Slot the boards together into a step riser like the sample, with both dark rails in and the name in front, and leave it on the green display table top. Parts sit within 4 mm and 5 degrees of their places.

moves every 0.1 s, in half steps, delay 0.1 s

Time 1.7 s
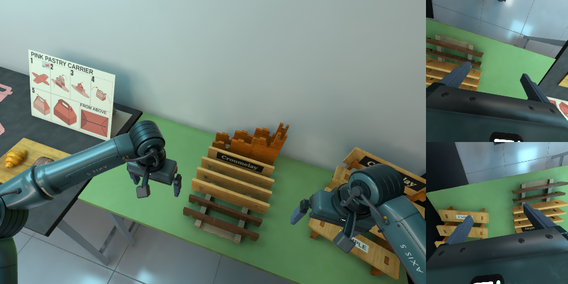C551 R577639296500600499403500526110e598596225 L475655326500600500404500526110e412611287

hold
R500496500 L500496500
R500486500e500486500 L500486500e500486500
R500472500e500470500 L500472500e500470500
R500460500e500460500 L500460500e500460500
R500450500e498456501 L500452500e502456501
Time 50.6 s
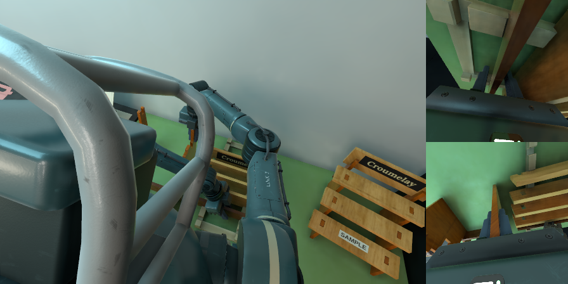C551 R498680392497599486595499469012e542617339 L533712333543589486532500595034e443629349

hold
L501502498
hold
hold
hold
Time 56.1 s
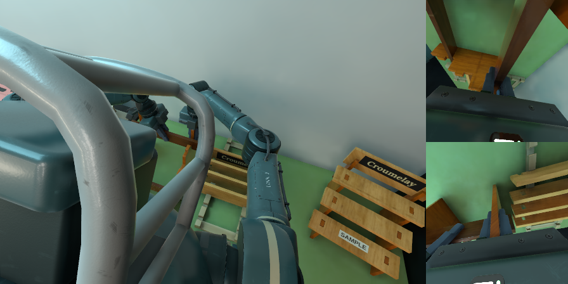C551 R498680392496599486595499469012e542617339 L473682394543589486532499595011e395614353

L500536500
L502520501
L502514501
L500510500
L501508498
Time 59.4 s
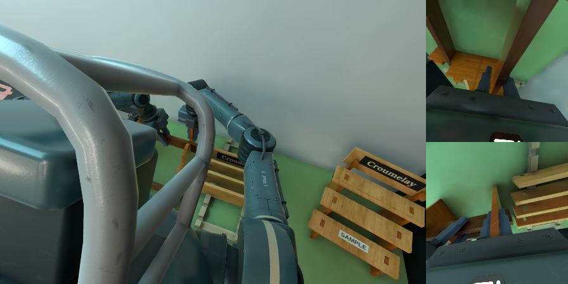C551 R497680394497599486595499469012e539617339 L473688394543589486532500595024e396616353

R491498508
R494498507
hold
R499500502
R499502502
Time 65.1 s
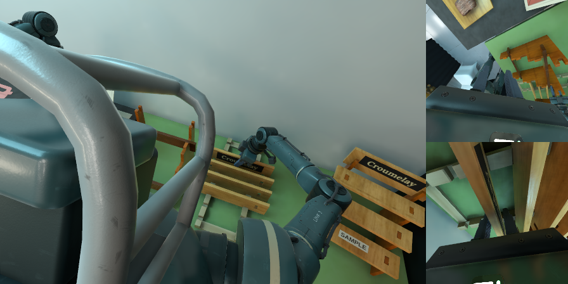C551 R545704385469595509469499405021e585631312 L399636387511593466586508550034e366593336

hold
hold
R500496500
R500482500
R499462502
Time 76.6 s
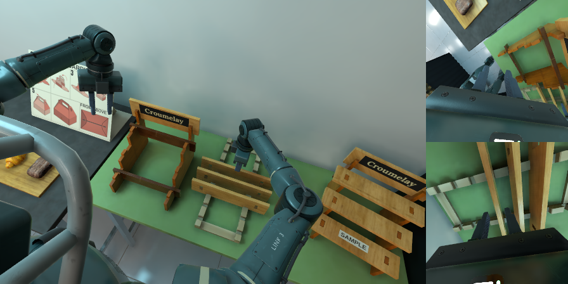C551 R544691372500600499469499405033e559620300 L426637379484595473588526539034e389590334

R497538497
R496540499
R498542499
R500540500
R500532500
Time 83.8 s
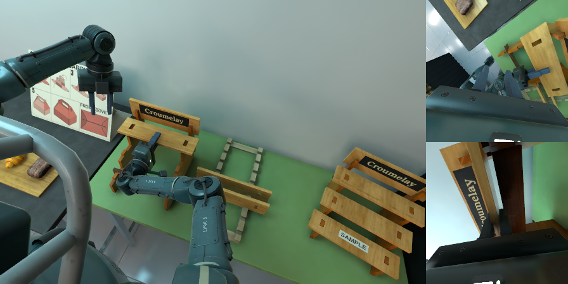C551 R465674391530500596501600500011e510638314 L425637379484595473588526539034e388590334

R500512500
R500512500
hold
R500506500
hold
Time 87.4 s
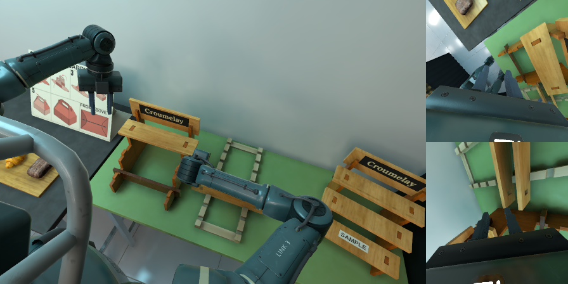C551 R511679360517584552475555420033e565621293 L425637379484595473588526539034e388590334

R599554496440500520500
R591552496447500517500
R569540493461500513500
R545526495472500508500
R521512498486500504500
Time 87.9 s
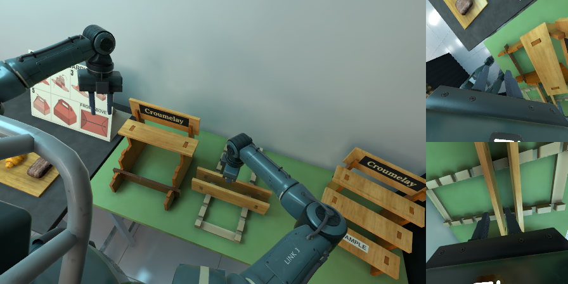C551 R536692359502600506469506405033e568620290 L425637379484595473588526539034e388590334

R506504500496500501500
hold
hold
hold
R502514501
R502526499
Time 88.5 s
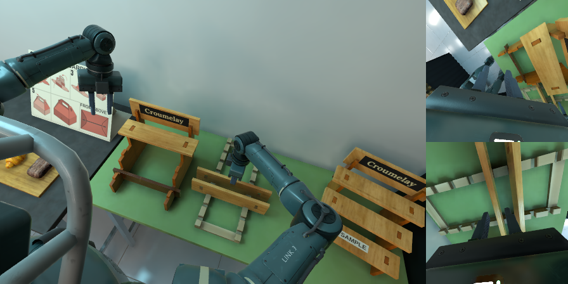C551 R539694359500600499469499405033e567621292 L425637379484595473588526539034e388590334

R501534498
R500534500
R500534500
R502532501
R500528500
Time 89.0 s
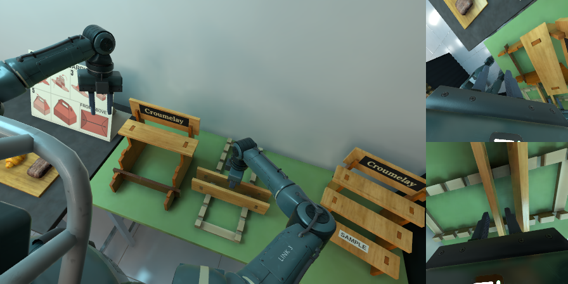C551 R539703358500600499469499405033e565625292 L425637379484595473588526539034e388590334

R500520500
R500510500
hold
hold
R500500500500500500466
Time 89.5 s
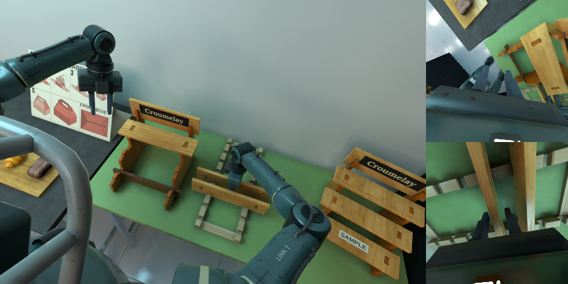C551 R539706358500600499469499405033e564627293 L425637379484595473588526539034e388590334

hold
hold
hold
hold
hold
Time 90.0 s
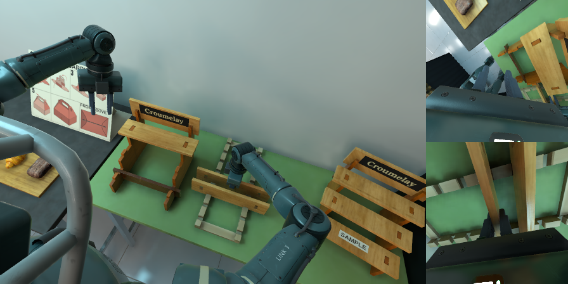C551 R539706358500600499469499405012e564627293 L425637379484595473588526539034e388590334

R500496500
R500476500e506484500
R500450500504500499500e517472493
R498434493511500497500e530464478
R496430484519500493500e536468465
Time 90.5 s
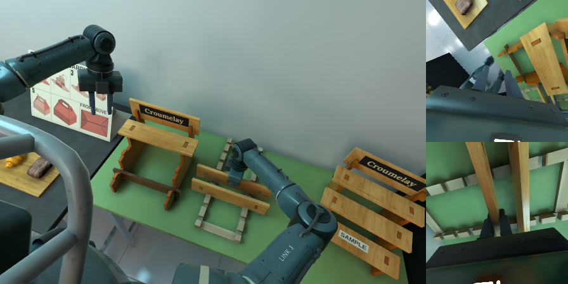C551 R539700358501600502469502405011e566624292 L425637379484595473588526539034e388590334

R490428476523500492500
R484430470528500492500
R479444473526500491500
R477460480521498494500
R484480491513498498500
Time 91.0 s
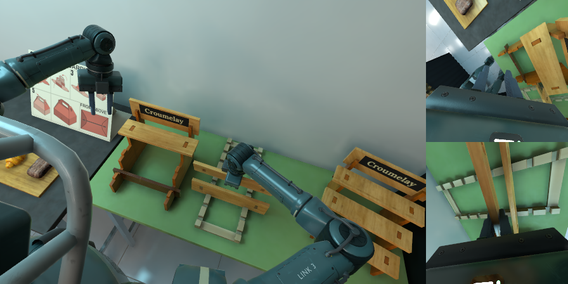C551 R535683352508597524470526408011e575616280 L425637379484595473588526539034e389590334

R494494498504500499500
hold
hold
hold
R476484495516500494500
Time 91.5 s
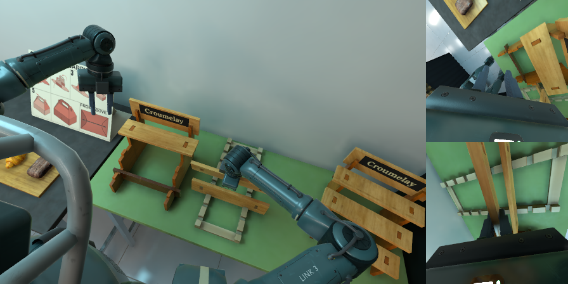C551 R534681351509596528471529409011e576616279 L425637379484595473588526539034e388590334

R450470491533500489500
R421466491544500484500
R398470499551500482500
R383484509553498483500e440548576
R375494519553498484500e414558591
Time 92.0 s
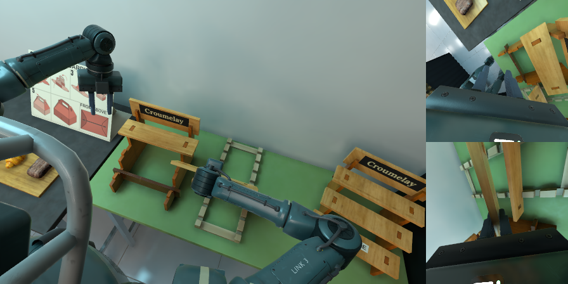C551 R515674350520578559477563426011e573620283 L425637379484595473588526539034e388590334

R374502525553498484500e389568590
R374508529553500484500e376568580
R376512536551500484500e366564564
R377516540551498484500e360556550
R382520546551498484500e359548533
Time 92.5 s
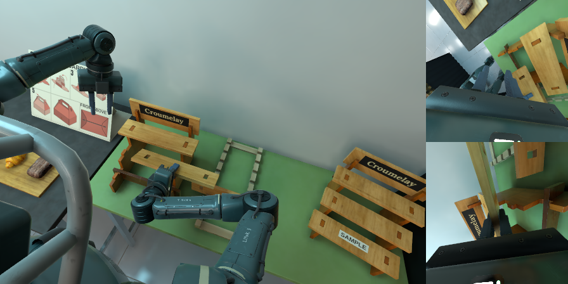C551 R479677359529533590491594468011e535640308 L425637379484595473588526539034e389590334

R391522549549498483500e361540517
R416520544539498487500
R443520537528498492500
R474524530512498495500
R498524522503500497500
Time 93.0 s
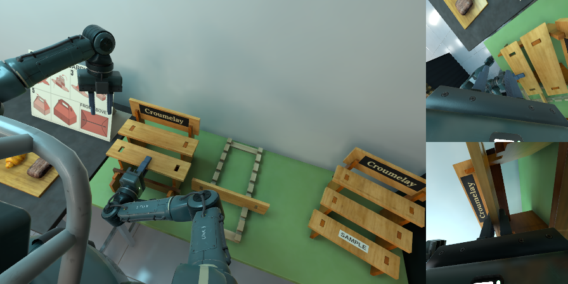C551 R459682369530500595500600500011e510647309 L425637379484595473588526539034e388590334

R506516514
hold
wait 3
R502498501
hold
hold
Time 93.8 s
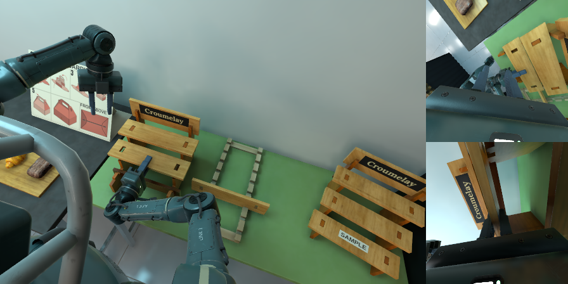C551 R459685371530500595501600500011e507649308 L425637379484595473588526539034e388590334

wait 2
R501500502500498500500
R503502503
R501502502
R500504500
R498504499
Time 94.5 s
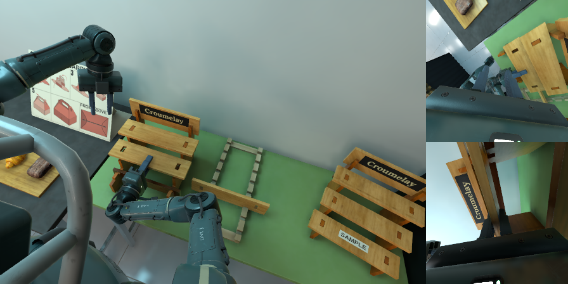C551 R460685372530500596501600500011e508649308 L425637379484595473588526539034e388590334

R500504500
R500504500
R500504500
R500506500
R500508500
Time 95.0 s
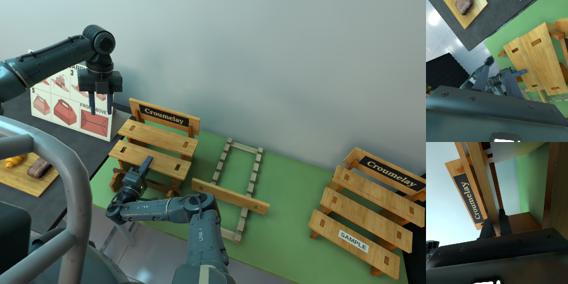C551 R459687372529500596501600500011e507649307 L425637379484595473588526539034e388590334

R500510500
R500512500
R500512500
hold
R500504500
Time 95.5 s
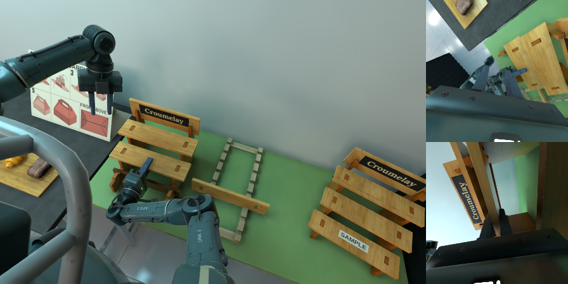C551 R459689372530500596501600500011e506651307 L425637379484595473588526539034e388590334

hold
hold
R500500500500500500500
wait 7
R500500500500500500512
hold
hold
hold
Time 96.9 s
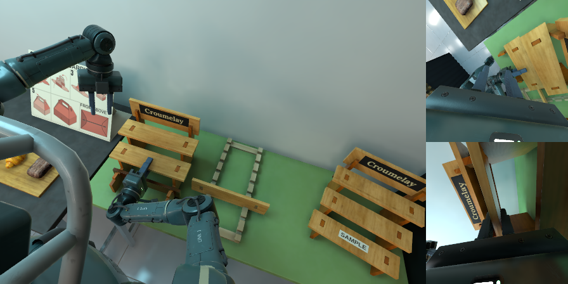C551 R459689372530500596501600500023e506651307 L425637379484595473588526539034e388590334

hold
hold
R493500475
R485500452
R483502447
R489500453498500499510
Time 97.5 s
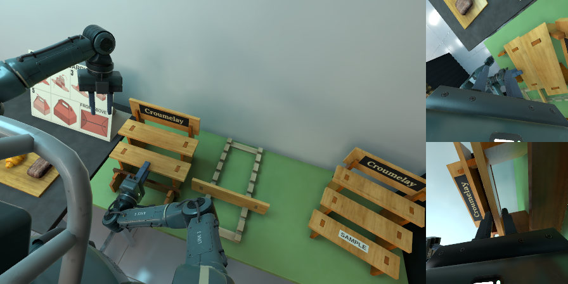C551 R457689365530500596501600500023e506652306 L425637379484595473588526539034e388590334

R508498461491500503500
R532496464479500508500
R560492460463500512500e588478507
R583490452449502516500e614468503
R598484452444502519500e631462489
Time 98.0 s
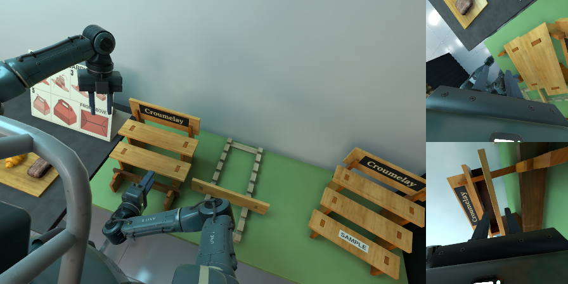C551 R466688353529522593495597478033e517651305 L425637379484595473588526539034e388590334

R605480456442500518500e638456472
R611482473444500519500e637444460
R614488488445502517500e632434450
R615502499442502518500e616430441
R616516503440502518500e599434436
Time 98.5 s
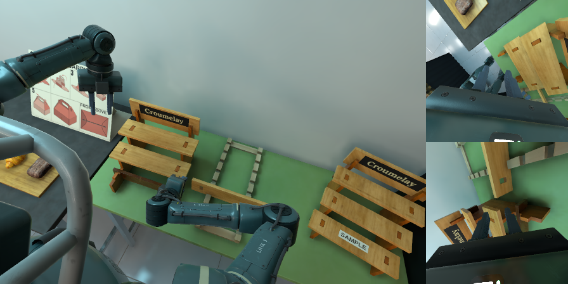C551 R495684345522571567480571432033e553638297 L425637379484595473588526539034e388590334

R616526503440502520500e577438439
R612530502439502521500
R606530501440502520500
R599528498442500518500
R576520496456500516500
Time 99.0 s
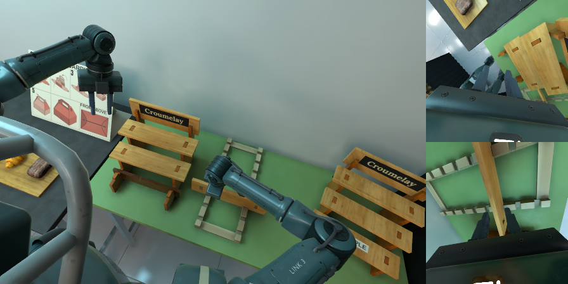C551 R528692346505599513470514406033e572622283 L425637379484595473588526539034e388590334

R551512497469500512500
R526508497
R506502500496500501500
hold
R500500500
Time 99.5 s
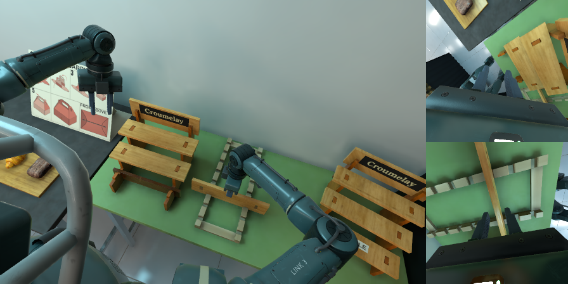C551 R535694346500600499469499405033e572622283 L425637379484595473588526539034e388590334

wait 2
R500512500
R501524498
R501532498
R500536500
R500536500
